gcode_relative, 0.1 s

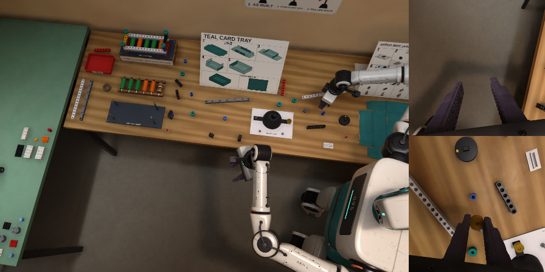R 265 -507 116, 0 0 -100, 24 97 0, 23. L 543 -4 225, 27 21 -94, 62 -78 0, 50. Base. Camera 512 253 1524, 15 -27 -95, -92 -38 -4

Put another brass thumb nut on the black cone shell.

T1 G91 G1 X20.0 Y11.0 Z4.5 A0.1 B0.0 C10.7 S13.2
